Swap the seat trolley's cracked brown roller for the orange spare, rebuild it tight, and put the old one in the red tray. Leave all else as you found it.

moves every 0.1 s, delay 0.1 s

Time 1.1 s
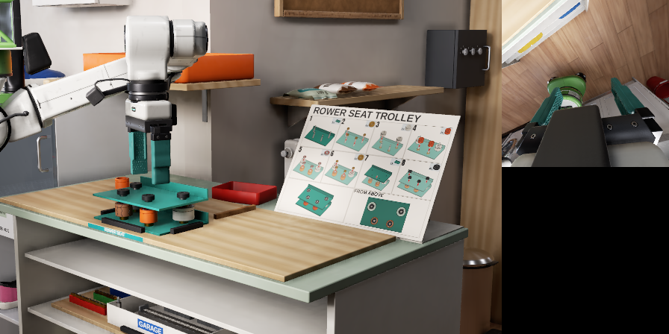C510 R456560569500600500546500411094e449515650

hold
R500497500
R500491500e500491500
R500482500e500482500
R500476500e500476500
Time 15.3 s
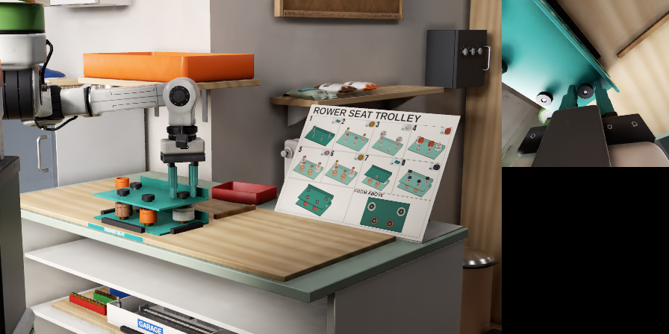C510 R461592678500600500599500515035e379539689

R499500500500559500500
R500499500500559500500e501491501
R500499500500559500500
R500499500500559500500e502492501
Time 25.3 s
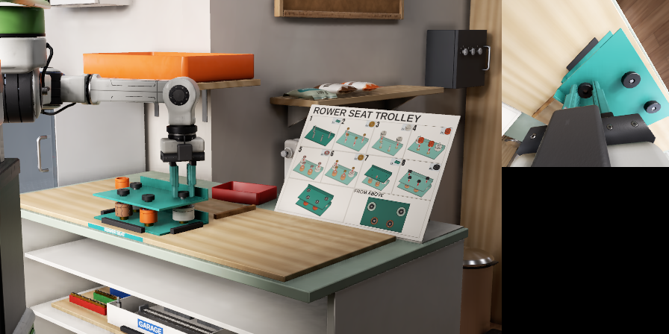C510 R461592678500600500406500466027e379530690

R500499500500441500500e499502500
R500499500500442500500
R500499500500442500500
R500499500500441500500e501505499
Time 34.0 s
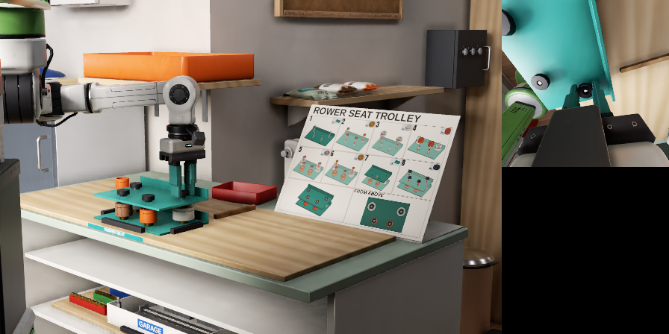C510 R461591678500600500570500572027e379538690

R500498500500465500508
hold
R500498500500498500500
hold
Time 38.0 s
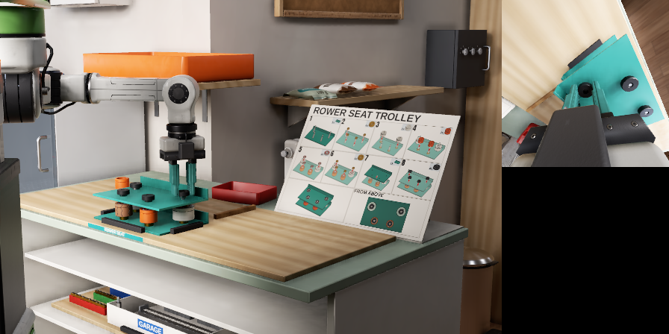C510 R461591678500600500406500465027e379530690

R500499500500444500500e501500500
R500499500500444500500
R500499500500444500500
R500498500499443500500e499501500
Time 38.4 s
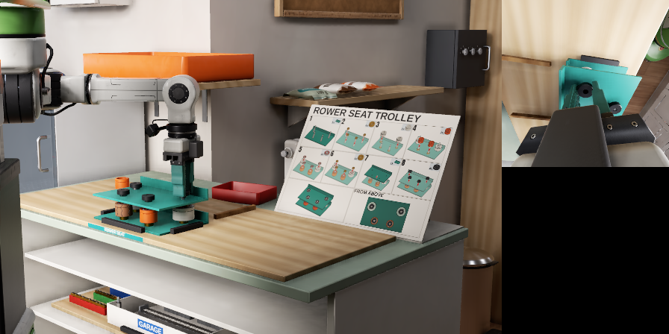C510 R461591678500600500470501405027e379531690

R500498500499443500500
R500498500500444500500
R500498500500444500500e499503500
R500498500500444500500
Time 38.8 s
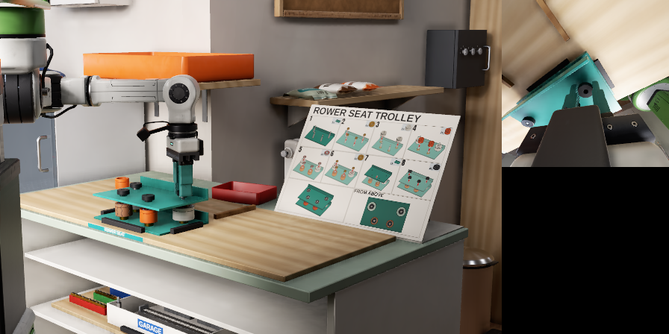C510 R461591678500600500548500412027e379532690

R500498500500444500500
R500498500500444500500e498502500
R500497500500443500500
R500497500500443500500
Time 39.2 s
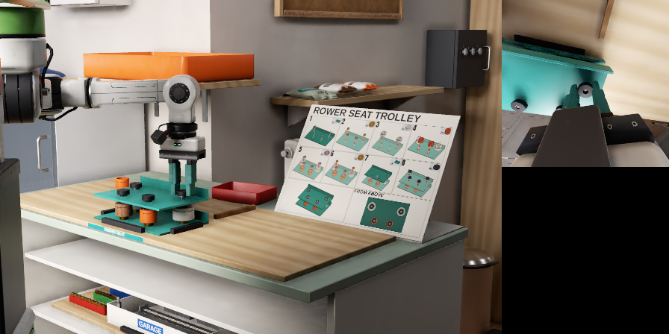C510 R461591678500600500597500474027e379534690

R500498500500444500500e499503500
R500500500500448500500
R500500500500466500500
hold
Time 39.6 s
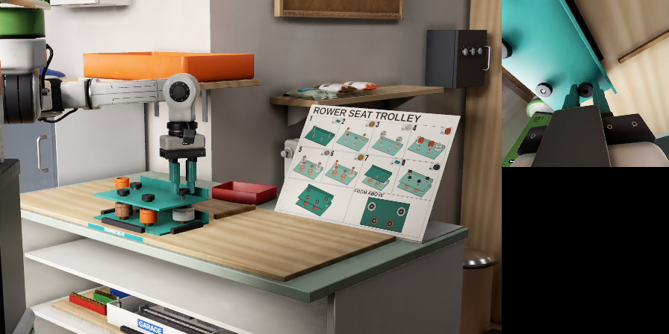C510 R461590678500600500588500548027e379535690

hold
hold
R500497499500501500500
R500494499500503500500
R500492500500507500500
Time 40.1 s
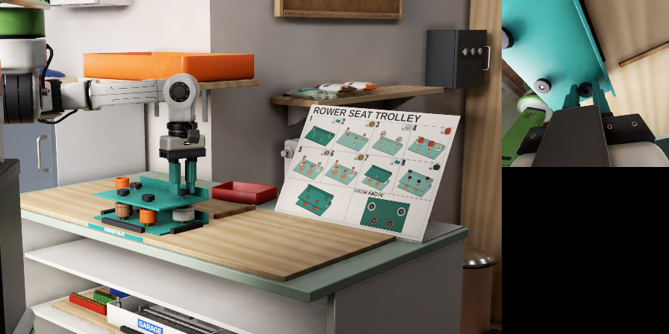C510 R461590678500600500585500552027e379536690

R500493500500510500500
R500494500500513500500
R502494498500516500500
R509494495500526500500e508492502
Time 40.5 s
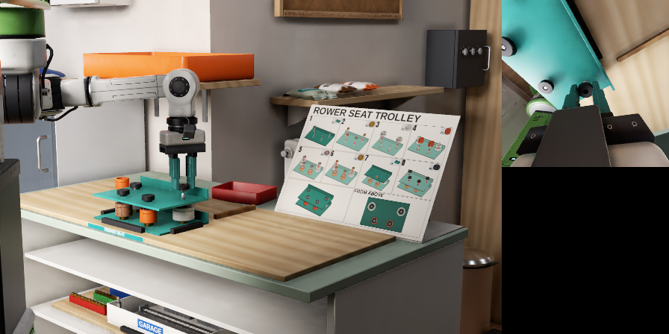C510 R461587678500600500590500543027e379534690

R517494491500537500500e519492502
R526494488500548500500e528493502
R532496485500556500500e535494501
R534499483500560500500e536496500
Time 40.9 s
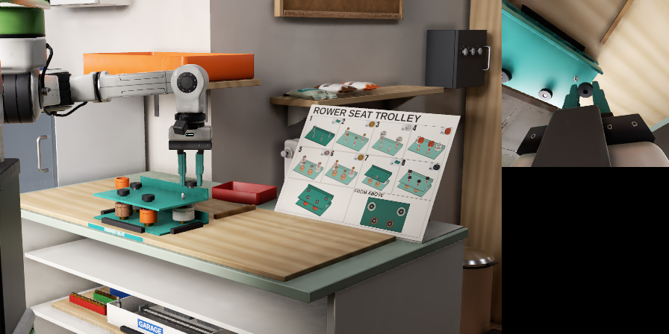C510 R467584675500600500600500491027e386531691

R534501482500561499500e537496498
R531506484500561499500e532501497
R528512486500561500500e530503496
R519524491500561500500e521510496
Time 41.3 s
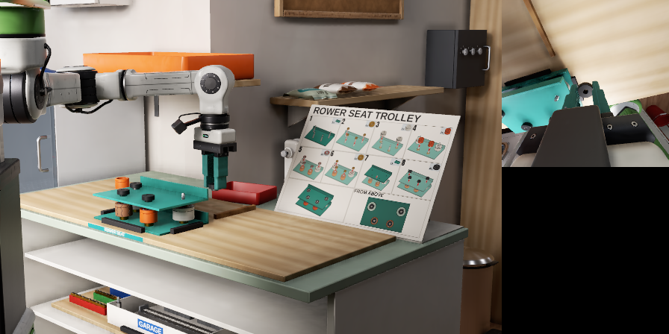C510 R481585668500600500557500418027e401530690

R510536495500560499500e509517497
R503543499500554499500e501520498
R501540499501544499500
R500528499501527500500
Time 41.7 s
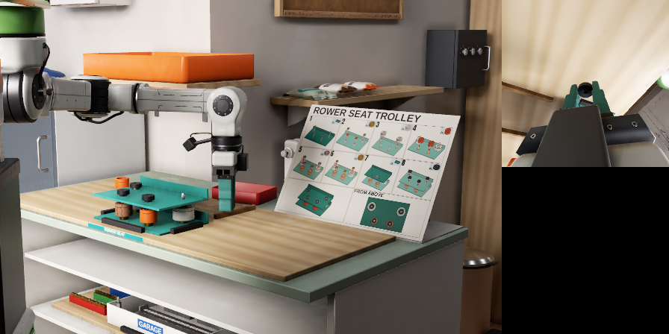C510 R486599665500600500477500403027e407536689

R500515500500513500513
R500506500
hold
hold
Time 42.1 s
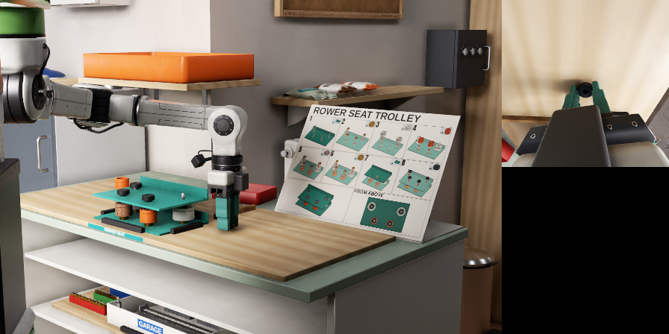C510 R486607665500600500452500412028e407540688

hold
hold
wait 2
R500492500500503500500
R500483500500509500500
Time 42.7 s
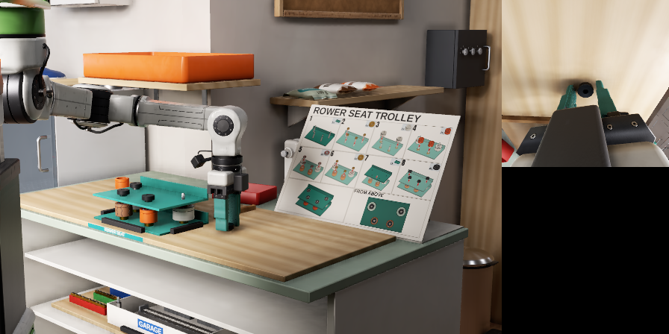C510 R486607665500600500453500412040e407540688

R500468500500524500500
R498457500500539500500e499472503
R490456501500551500500e491469504
R479464503500557500500e478475505
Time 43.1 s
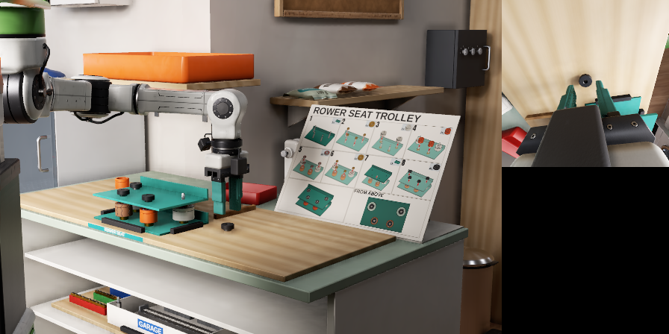C510 R486595665500600500427500431040e407533689

R463478506500560500500e463486505
R449489508500560500503e447494504
R442496508500559500500e439500501
R442499508500558500504e438499497
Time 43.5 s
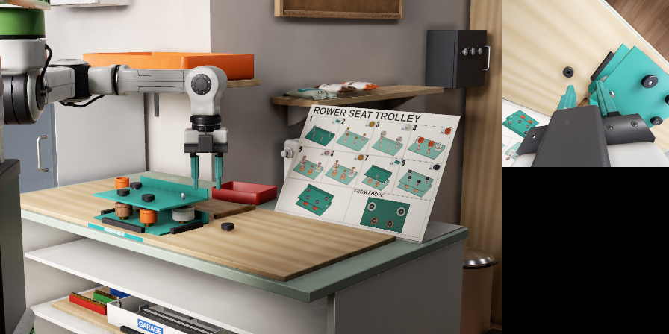C510 R472585668500600500400500508040e393526691

R443503508500557501500e439500493
R446505507500554501500e443501490
R459507505500541501500
R475508503500526501500
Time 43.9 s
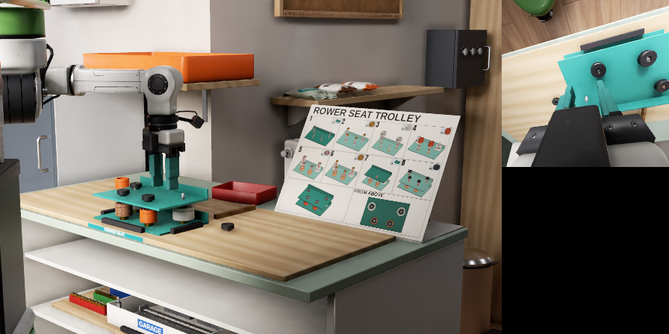C510 R448585671501600500438500578044e367526688

R489510502500512500500
R496512501500504500500
R499512500
R500510499
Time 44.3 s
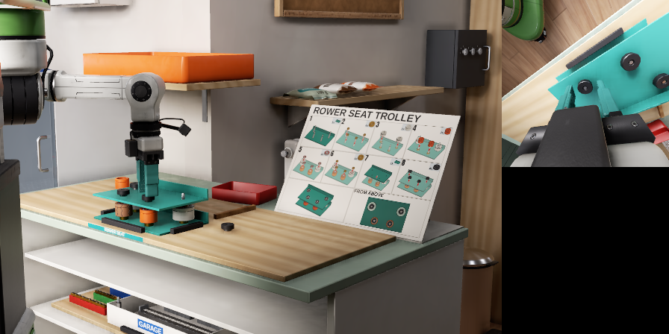C510 R441590672501600500458500591044e360529686

R500506499
R501502500
hold
hold
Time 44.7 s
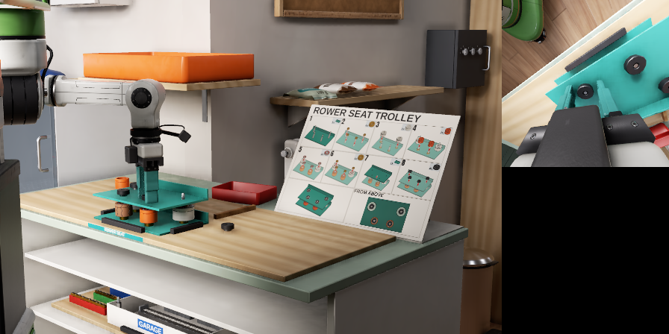C510 R441593672500600500458500591044e360531686

R500499500
R500499500500500500496
hold
R500499500500500500492
R500499499
hold
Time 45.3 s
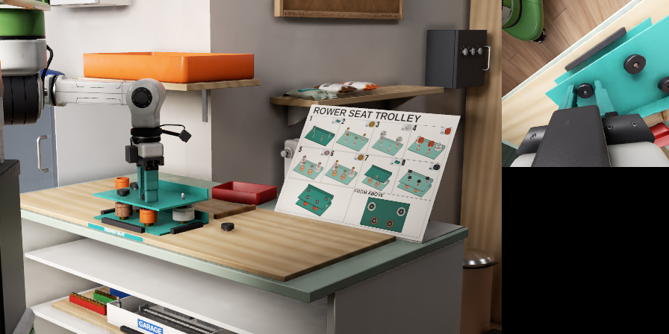C510 R441592672500600500458500591036e360531686

hold
R500499500500500500479
hold
hold
hold
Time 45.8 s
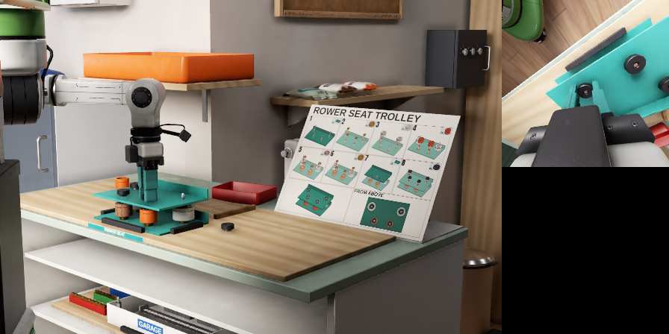C510 R441592672500600500458500591027e360531686

R500500500500489500500
R500500500500468500500
R500500500500450500500e499502500
R500500500500442500500
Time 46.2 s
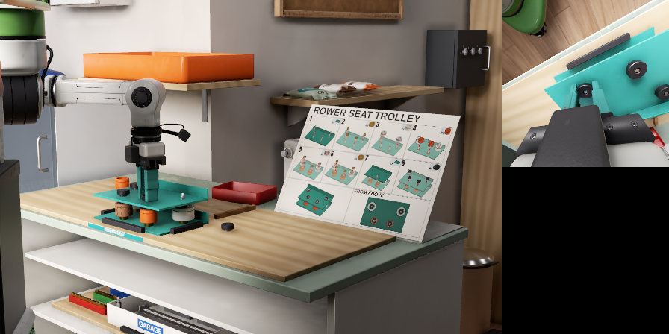C510 R441592672500600500441500581027e360531686

R500500500500441500500
R500500500500442500500e501507499
R500499500500442500500
R500500500500441500500e499503500
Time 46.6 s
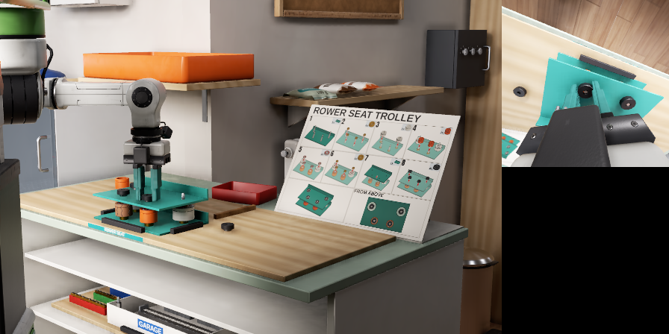C510 R441592672500600500401500511027e360533686

R500499500500441500500
R500499500500442499500
R500499500500442499500
R500499500500442500500e499506499
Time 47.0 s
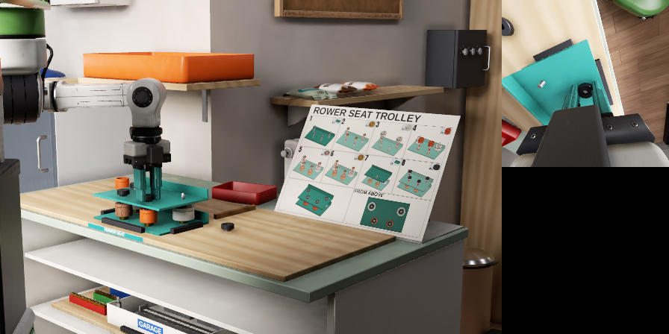C510 R441592672500600500419500441027e360536686

R500499500500441500500
R500499500500441499500
R500499500500442500500e499508499
R500499500500442500500
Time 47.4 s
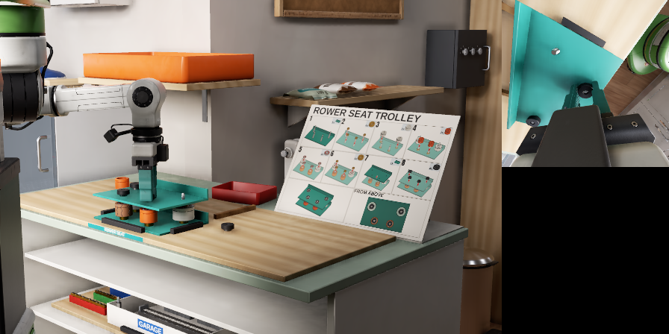C510 R442592672500600500490500400027e360540685

R500499500500442500500
R500499500500442500500e500508499
R500499500500441500500
R500499500500441500500e499494501
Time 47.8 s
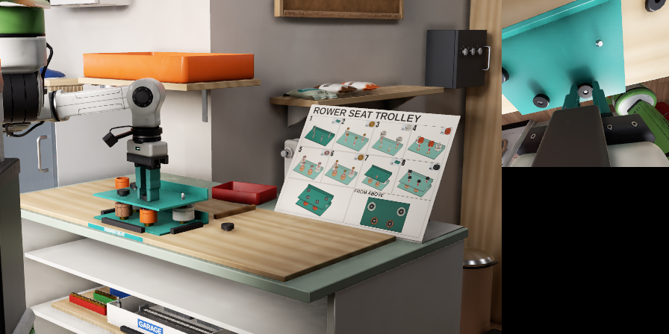C510 R441592672500600500567500426027e361543685

R500499500500442500500e500491501
R500499500500442500500e500498500
R500499500500441500500
R500499500500441500500e500507499
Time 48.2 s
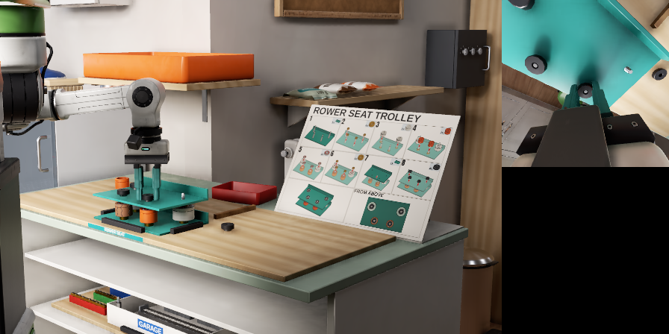C510 R441592672500600500599500511027e360542685

R500499500500442500500
R500499500500442500500
R500499500500452500510
R500499500500474500508
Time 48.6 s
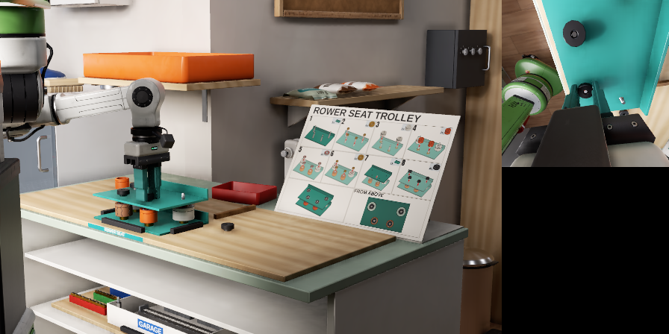C510 R441592672500600500558500581027e361547684

hold
hold
R500500500500500500500
hold
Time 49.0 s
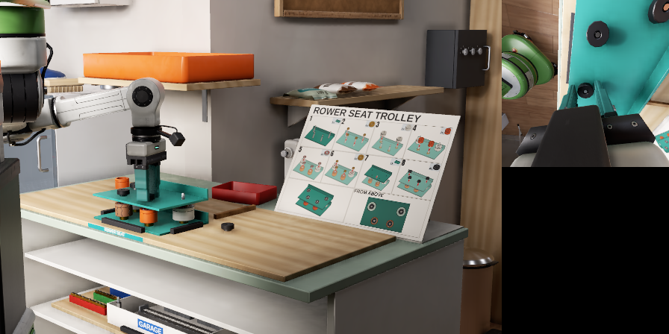C510 R441592672500600500538500593035e361548684

R500500499500511500500e499495501
R500500499500533500500
R500500500500551500500
R500500500500558500500e500489502
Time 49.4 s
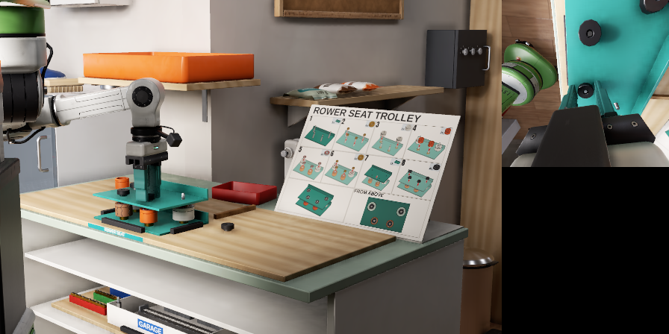C510 R441592672500600500556500583035e361547684

R500499500500558500500
R500499499500558500500e500488502
R500500500500559500500
R500500500500559500500e498488502
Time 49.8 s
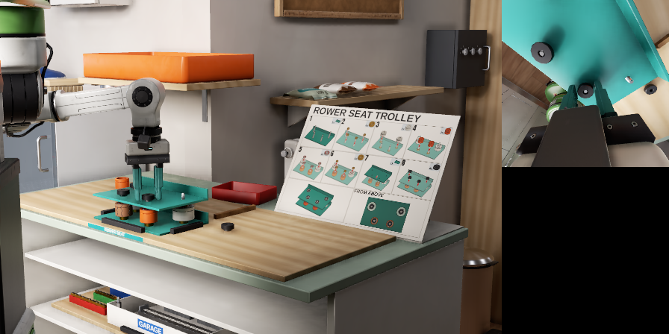C510 R441592672500600500599500515035e360542685

R500499500500559500500
R500499500500559500500
R500500500500559500500e499491501
R500500500500558500500
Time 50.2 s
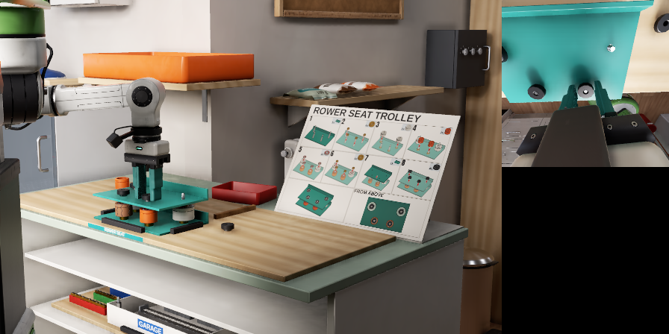C510 R441592672500600500576500435035e360539685

R500499499500558500500
R500500499500559500500e499492501
R500500500500559500500
R500499500500559500500
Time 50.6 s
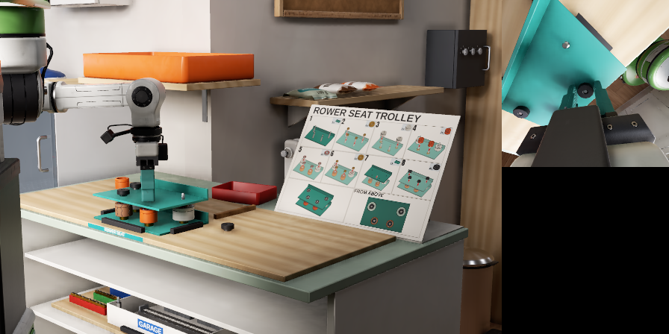C510 R441592672500600500502500400035e360535686

R500499500500558500500
R500500500501558500500e499491501
R500500500501559500500
R500499500500559500500
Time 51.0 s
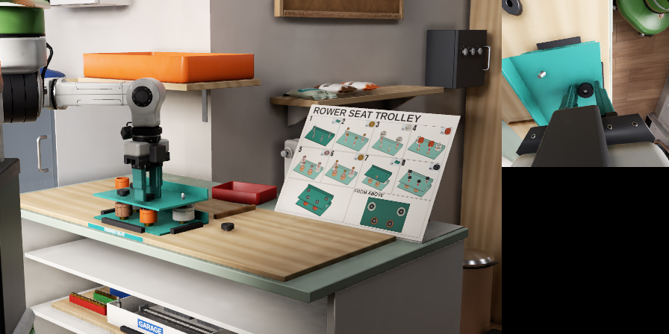C510 R441592672500600500427500432035e360533686

R500500499499559500500
R500500500500559500500e501495500
R500500500500559500500
R500499500500558500500
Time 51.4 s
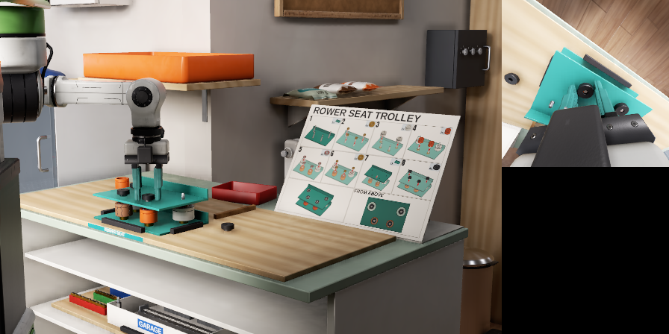C510 R441592672500600500400500510035e360531686

R500500500500558500500e500495500
R500499500500559500500
R500499500500548500480
R500500500500526500500
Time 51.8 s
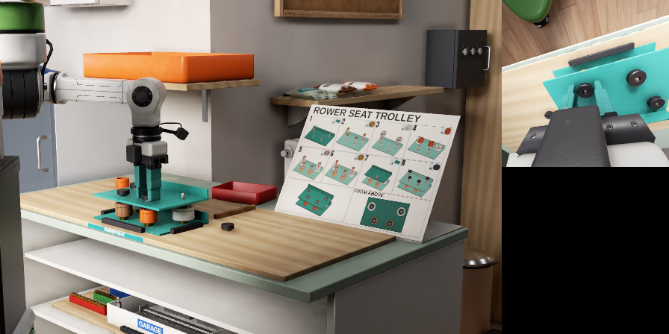C510 R441592672500600500433500574035e360528686

hold
hold
hold
R500500500
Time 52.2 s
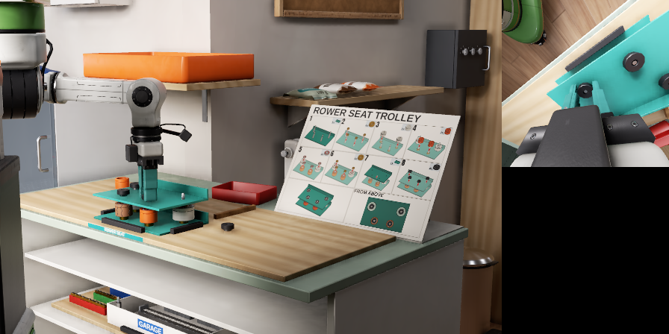C510 R441592672500600500461500592027e360528686

hold
hold
R500500500500477500500
R500500500500453500500
R500500500500442500500e499504500
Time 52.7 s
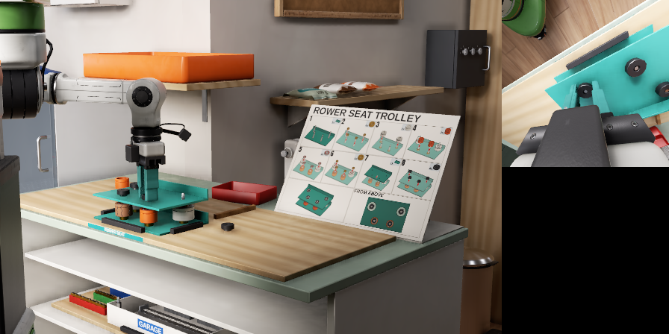C510 R441592672500600500451500587027e360529686

R500500500500441500500
R500500500500441500500
R500500500500441500500
R500500500500442500500e499505499
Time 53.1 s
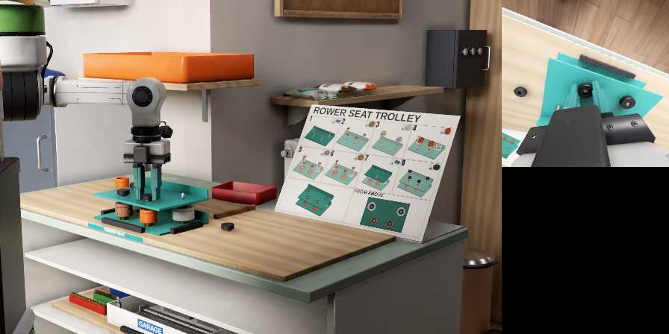C510 R441592672500600500401500511027e360531686

R500500500500442500500
R500500500500441500500
R500500500500441500500
R500500500500441500500e500507499
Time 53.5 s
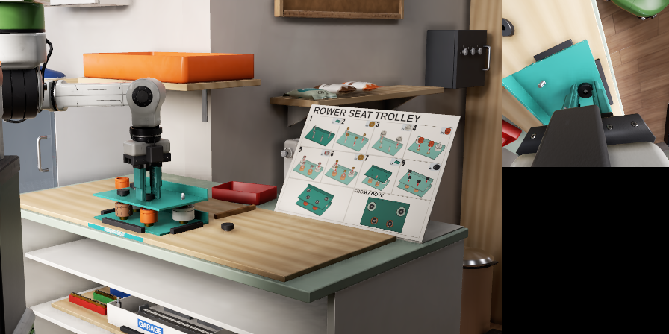C510 R441592672500600500426500433027e360535686

R500500500500441500500
R500500500500441500500
R500500500500441500500
R500500500500441500500e499507499
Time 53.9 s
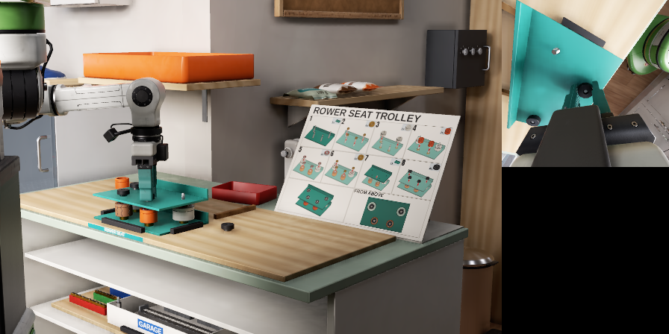C510 R441592672500600500490500400027e360538685

R500500500500441500500
R500500500500442500500
R500499500500442500500
R500499500500441500500e500498500
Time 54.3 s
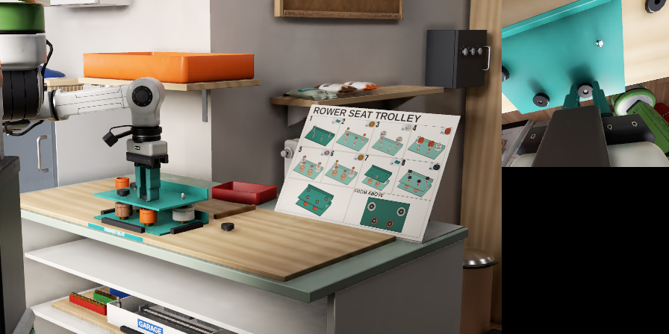C510 R441592672500600500568500427027e360542684

R500499500500441500500e499489502
R500500500500441500500
R500499500500441500500
R500499500500441500500e501499500
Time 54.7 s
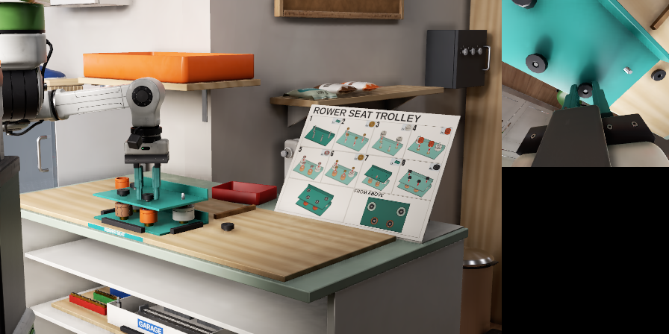C510 R441592672500600500600500502027e360542684

R500499500500441500500e498489502
R500499500500441500500
R500499500500445500510
R500499500500465500508e500506499
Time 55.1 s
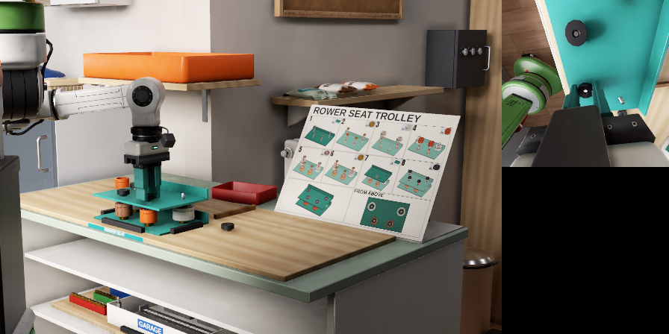C510 R441592672500600500556500583027e360542684

hold
R500500500500498500500
hold
hold
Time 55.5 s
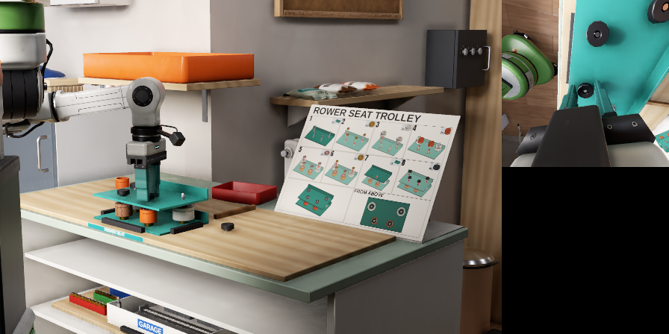C510 R441592672500600500538500593035e361543684

R500499499500504500500
R500499499500523500500
R500500500500545500500e498490502
R500500500500556500500
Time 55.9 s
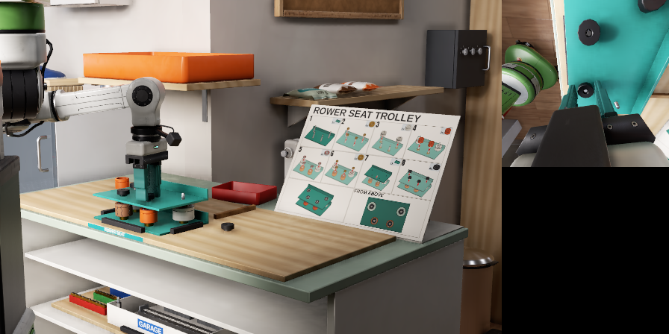C510 R441591672500600500557500582035e360543684

R500499500500558500500
R500500500500559500500e500491501
R500500500500559500500
R500499500500559500500e498488502
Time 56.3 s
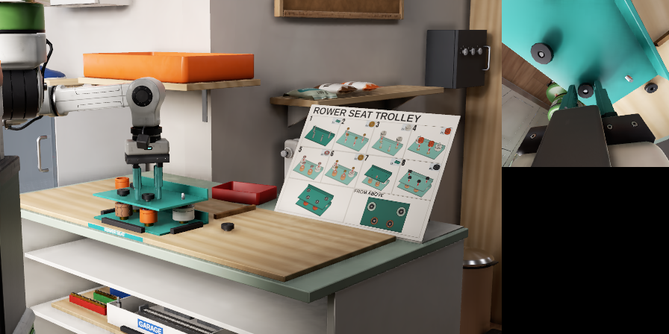C510 R441592672500600500599500512035e360539685

R500500499500559500500
R500500500500559500500
R500499500500559500500e499490501
R500499500500558500500
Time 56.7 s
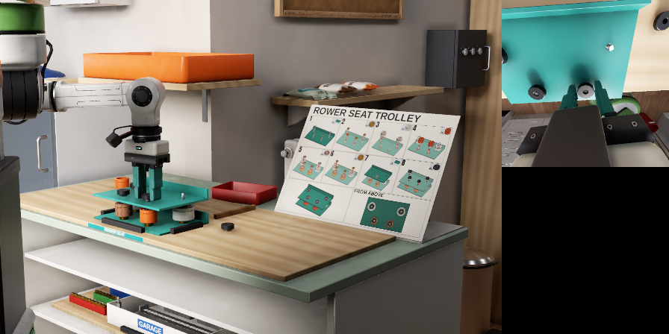C510 R441592672500600500575500434035e360535686

R500499500500558500500
R500500500500559500500e500493501
R500500500500559500500
R500500499501559500500
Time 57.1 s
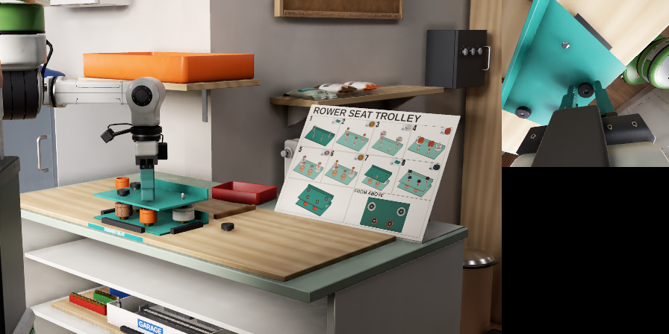C510 R441592672500600500500500400035e360532686

R500500500500559500500e502494500
R500500500500559500500
R501499500500558500500e500492501
R500500499500558500500
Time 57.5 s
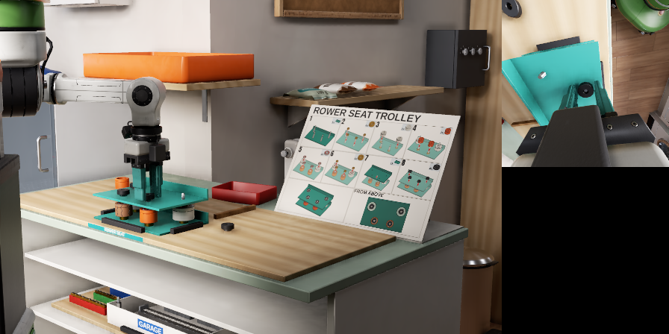C510 R441592672500600500425500434035e360529686

R500499500500559500500e499492501
R500499500500559500500
R500500500500559500500
R500499500500558500500e501496500
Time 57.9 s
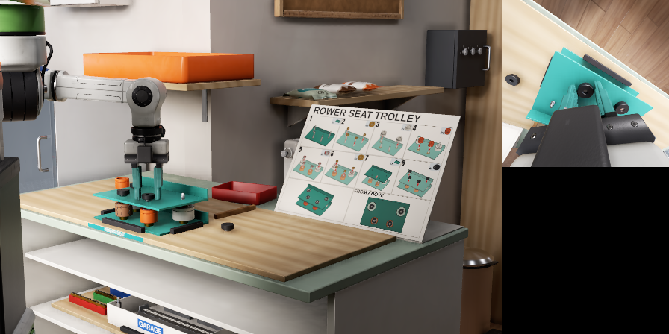C510 R441592672500600500401500512035e361527686

R500500500500558499500
R500500500500559499500e499493500
R500501500500555500480
R500499500500535500500
